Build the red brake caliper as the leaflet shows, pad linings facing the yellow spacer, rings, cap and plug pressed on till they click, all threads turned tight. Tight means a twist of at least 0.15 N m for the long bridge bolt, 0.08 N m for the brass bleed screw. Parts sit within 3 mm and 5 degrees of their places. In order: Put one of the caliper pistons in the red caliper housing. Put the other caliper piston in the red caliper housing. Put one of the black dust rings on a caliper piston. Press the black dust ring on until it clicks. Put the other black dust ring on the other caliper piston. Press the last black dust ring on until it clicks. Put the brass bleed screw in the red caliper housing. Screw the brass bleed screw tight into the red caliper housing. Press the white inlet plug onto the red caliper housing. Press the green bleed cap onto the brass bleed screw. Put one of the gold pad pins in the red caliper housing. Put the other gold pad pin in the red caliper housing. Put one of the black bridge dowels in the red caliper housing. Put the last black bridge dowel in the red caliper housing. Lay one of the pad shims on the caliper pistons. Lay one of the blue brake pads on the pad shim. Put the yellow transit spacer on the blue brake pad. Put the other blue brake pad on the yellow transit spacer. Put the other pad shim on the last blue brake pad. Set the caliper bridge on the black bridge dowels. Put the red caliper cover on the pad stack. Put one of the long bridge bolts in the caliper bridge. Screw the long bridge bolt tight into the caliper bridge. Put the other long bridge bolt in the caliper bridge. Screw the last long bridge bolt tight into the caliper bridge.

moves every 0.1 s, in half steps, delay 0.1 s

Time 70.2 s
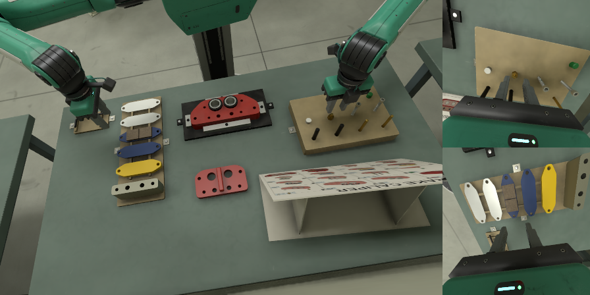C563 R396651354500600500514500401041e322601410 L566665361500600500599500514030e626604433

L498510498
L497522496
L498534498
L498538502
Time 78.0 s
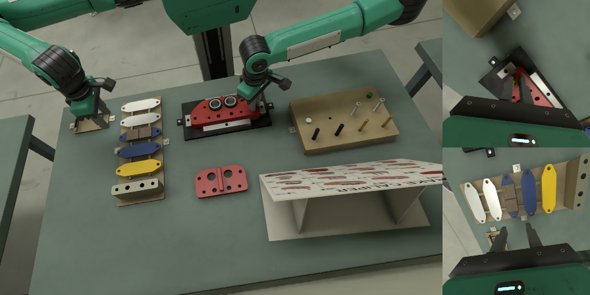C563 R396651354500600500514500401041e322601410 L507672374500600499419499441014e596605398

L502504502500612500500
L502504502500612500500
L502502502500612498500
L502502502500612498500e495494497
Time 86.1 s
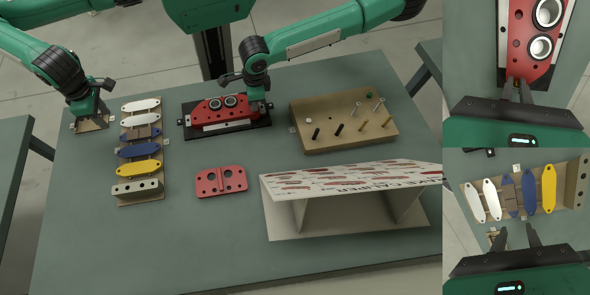C563 R396651354500600500514500401041e322600410 L507672374500600500505500600014e596602398

L504500501500612498500
L504500501500612498500
L504500501500612500500e500492500
L504500499500610500500
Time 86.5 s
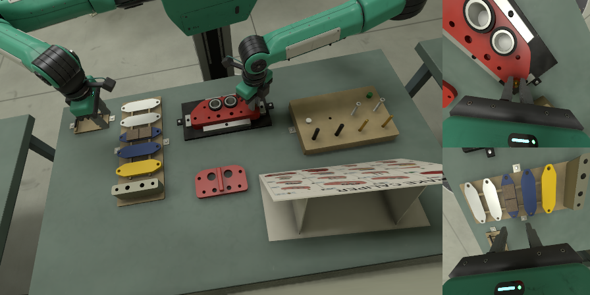C563 R396651354500600500514500401041e322601410 L507672374500600500578500563014e596602398

L504500499498612498500
L504500499498610498500
L504500499500612498500e495494497
L502500500500610498500
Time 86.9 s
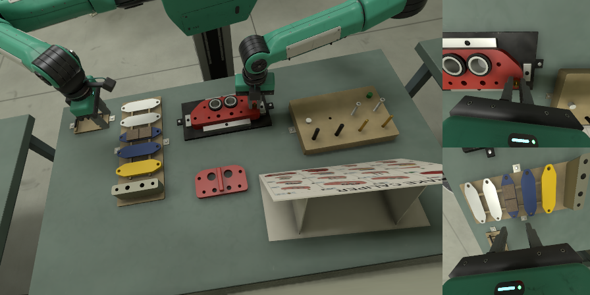C563 R396651354500600500514500401041e322601410 L507672374500600500599500485014e596601398

L502500500498610500500
L502500502500600500500
L502500502500586498500
L500500502500550500500
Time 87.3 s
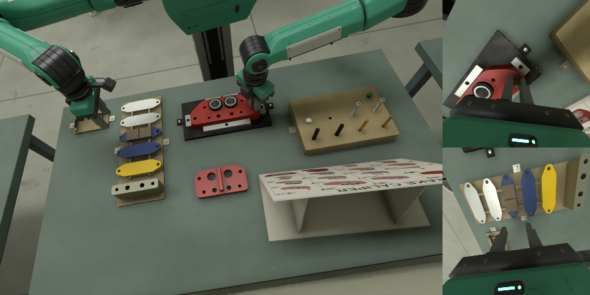C563 R396651354500600500514500401041e322601410 L507672374500600500559500419014e596600398

hold
L500500502498502500500
hold
hold
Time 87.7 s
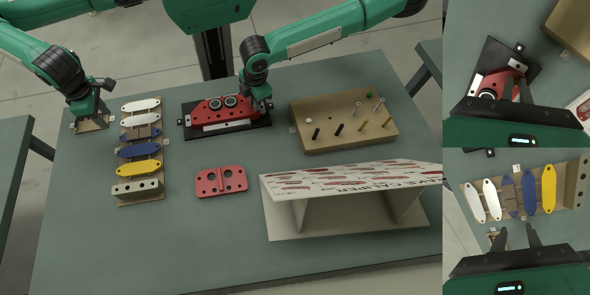C563 R396651354500600500514500401041e322601410 L508672374500600499547499412014e596600398

L500500502500500500510
hold
hold
hold
L502498502500494500500
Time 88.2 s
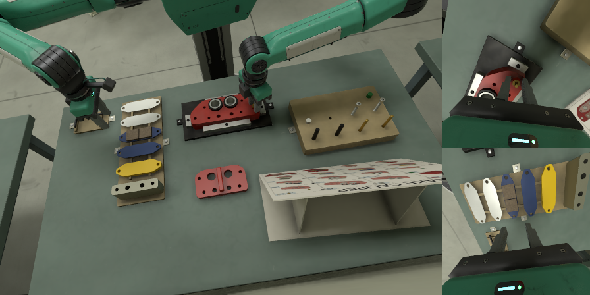C563 R396651354500600500514500401041e322601410 L507673374500600499547499412024e596600397

L502498502500464500500e500496500
L500498502498430500500
L500498502498408500500
L500498502500396500500
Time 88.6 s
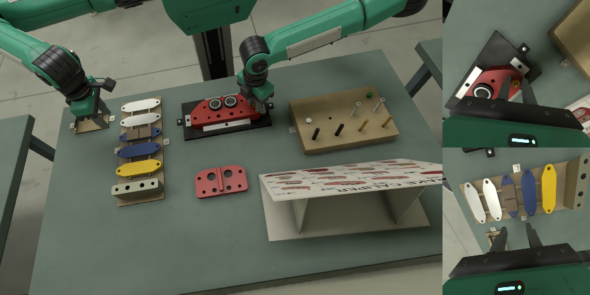C563 R396651354500600500514500401041e322601410 L507673374500600499569499427024e595600398

L502500502500390502500e500502500
L501500504500388502500
L501498504500388500500
L500498502500388500500
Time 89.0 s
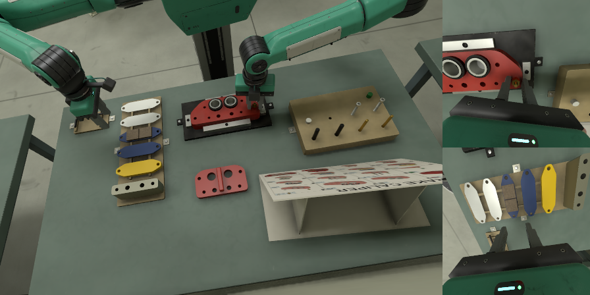C563 R396651354500600500514500401041e322601410 L507673374500600500600500510024e595601397

L502498502500390500500e500504500
L502498502498388500500
L500498502498388500500
L500498502500388502500e500500500
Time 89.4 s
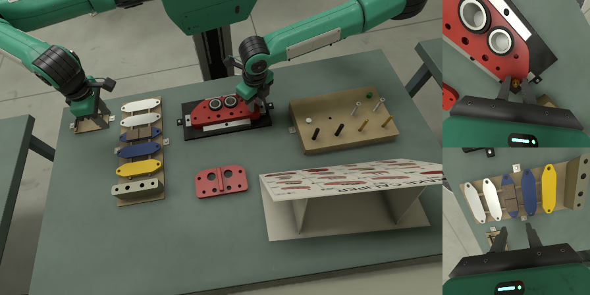C563 R396651354500600500514500401041e322601410 L508673374501600500568500574024e596601397

L502500502500388502500
L502500502500390500500
L501500504500388500500
L501498504498388500500
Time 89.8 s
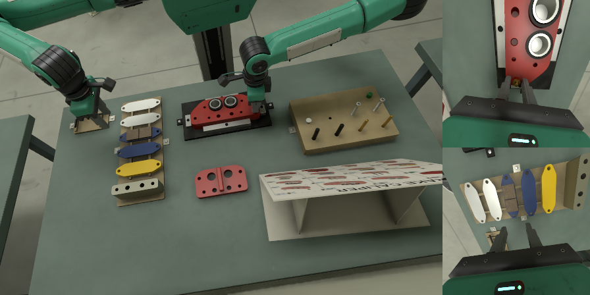C563 R396651354500600500514500401041e322600410 L508673373500600500491500600024e596602398

L501498504498390500500e500500500
L500498502500390500500
L500498502500388500500
L500500502500390500500
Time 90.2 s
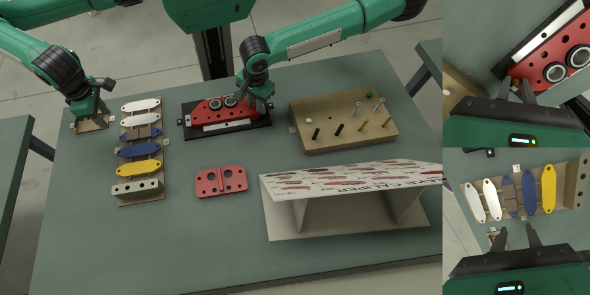C563 R396651354500600500514500401041e322600410 L507672374500600500420500560024e596603398

Re502498500 L502498502500388500500e500502500
L502498502500388500500
L500498502498388500500
L500498502498390500500
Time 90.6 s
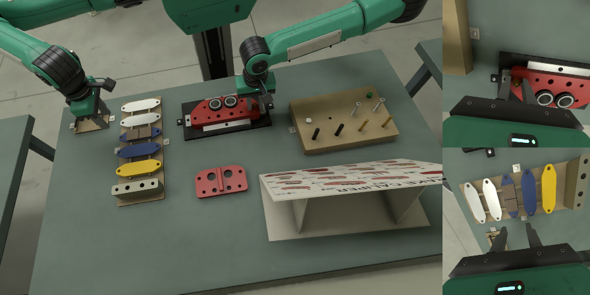C563 R396651354500600500514500401041e322600410 L508673374500600500402500481024e596604398

L501500504500400500500e500504498
L500500502500416500500
L500498502500450500500
L500498502500482500500
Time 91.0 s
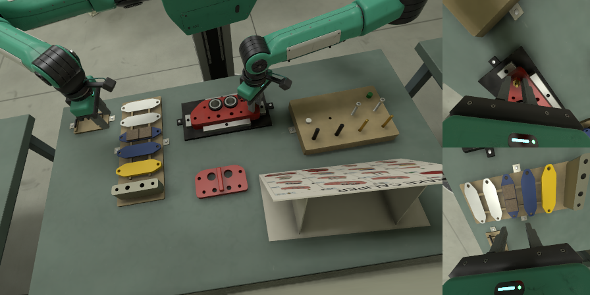C563 R396651354500600500514500401041e322600410 L507673374500600499444500417024e596605398

hold
hold
L502498502500500500476
hold
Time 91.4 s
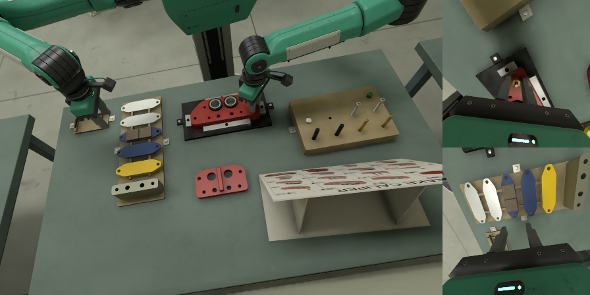C563 R396651354500600500514500401041e322600410 L507672374500600499447500415024e596605398

hold
hold
L503498504500506500500
L501498504500536500500
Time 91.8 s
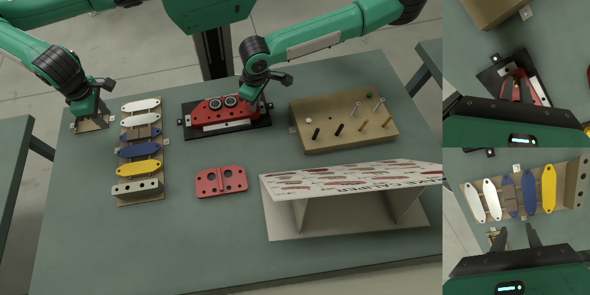C563 R396651354500600500514500401041e322600410 L507672373500600500447500415014e596605398

L501500504500570500500
L501500504500592500500e500494500
L503500504500606500500
L503500504500610500500
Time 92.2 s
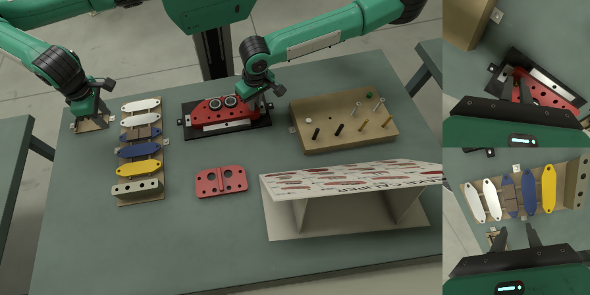C563 R396651354500600500514500401041e322600410 L507672373500600499411500455014e596605398

L503500504500612500500
L503500504500614500500e500492500
L503500504500612500500
L503500504500612500500
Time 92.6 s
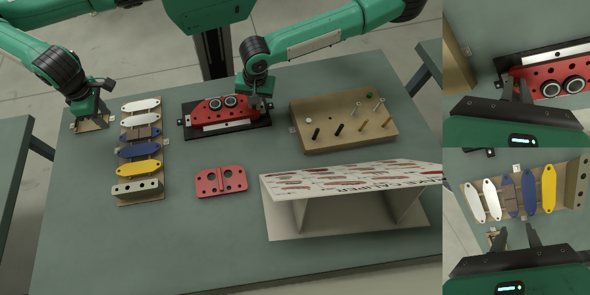C563 R396651354500600500514500401041e322600410 L507673373500600499407500537014e596604398

L503500504500610500500
L503500504500610498500e495492497
L503500504500612498500
L503500504500612500500
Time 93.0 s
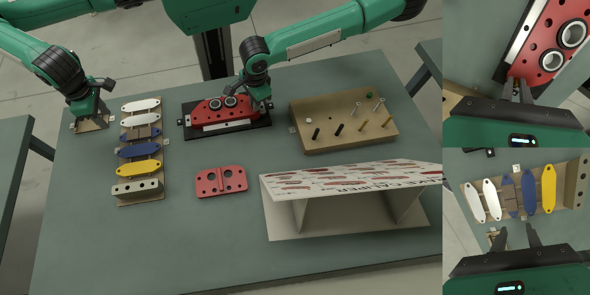C563 R396651354500600500514500401041e322601410 L507673374500600499464501593014e596602398

L503500504500612500500
L503500504500612498500
L503500504500610498500e495492497
L503500504500610498500
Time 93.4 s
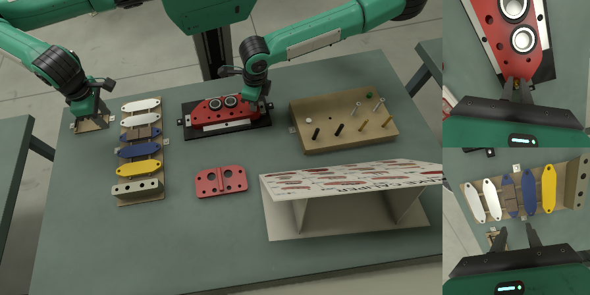C563 R396651354500600500514500401041e322600410 L507673374500600499555500584014e596601398

L503500504500612498500
L502500502500612498500
L502500502500610498500
L502500502500610498500
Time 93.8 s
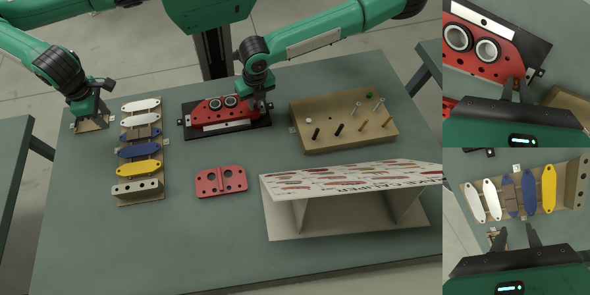C563 R396651354500600500514500401041e322600410 L507673374500600499599500516014e596601398

L502500502500612498500e498492498
L502500502500612498500
L502500502500610498500
L502500502500602498500
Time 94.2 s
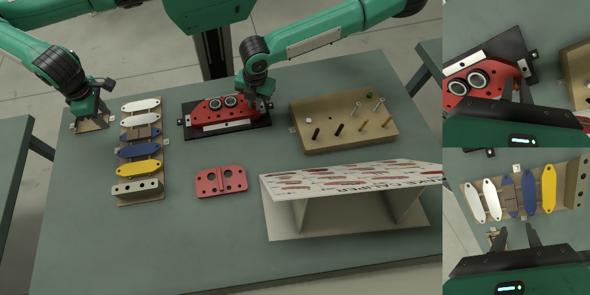C563 R396651354500600500514500401041e322600410 L507673374500600499584499446014e596600398

L502500502500584498500
L502500502500550500500
L502500502500518500500
hold
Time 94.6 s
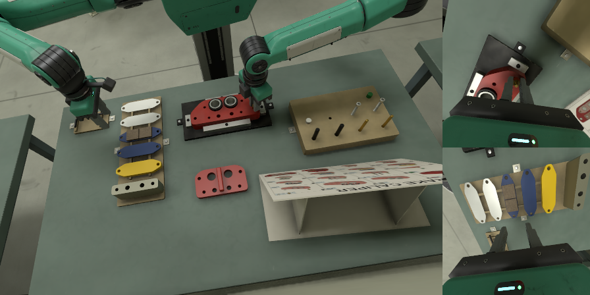C563 R396651354500600500514500401041e322600410 L507673374500600499547500412014e596600398

hold
L502500502500498500510
hold
hold
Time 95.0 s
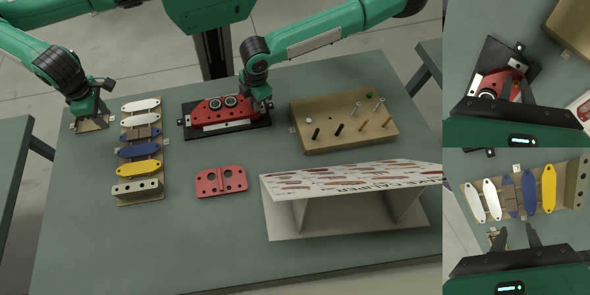C563 R396651354500600500514500401041e322600410 L508673373500600500547500412024e596600398

hold
L501498504500498500500
L501498504500478500500e498494498
L500498502498452500500
L500498502498422500500
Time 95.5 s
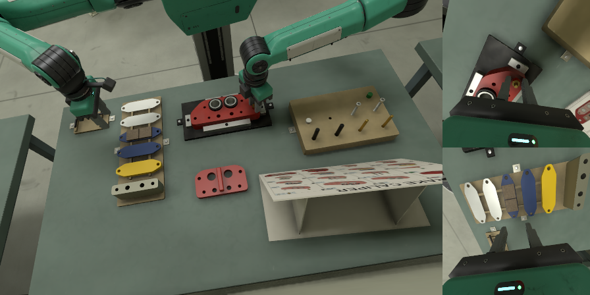C563 R396651354500600500514500401041e322600410 L508673374500600499557499418024e596599398

L500498502500398500500
L500498502500392500500e495502497
L500500502500390500500
L503498504500388500500
